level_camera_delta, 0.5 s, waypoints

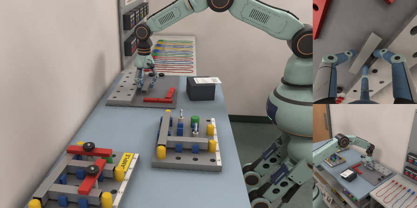R -58 484 1300, -1 100 0, -100 -1 9, 48, tips 0 -32 147, 27 16 146, -27 16 146. Base. Camera 1370, 0 41 91, 100 0 0

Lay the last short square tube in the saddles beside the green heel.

R500501500500500500491t500505500i496498501m503498501 B500500500
